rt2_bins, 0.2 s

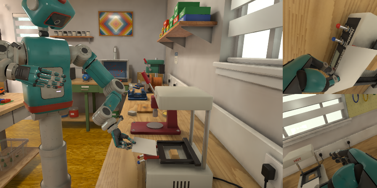R 344 -67 397, -8 95 -31, 99 10 4, 63, tips 10 -8 81, 14 69 82, 3 70 83, -8 70 80, -19 69 68. L 372 184 126, 87 47 -14, 9 13 99, 0, tips 10 -26 82, 15 -33 83, 4 -33 83, -7 -27 39, -14 -27 35. Camera 883 -236 459, -73 65 -20, 67 75 1

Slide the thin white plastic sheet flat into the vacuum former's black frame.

0 128 128 128 128 128 128 0 128 128 128 128 128 128 128 128 128 128 128 128 128 128 128 139 141 125 123 131 132 253 128 128 128 128 128 128 128 128 128 128 128 128 128 128 128
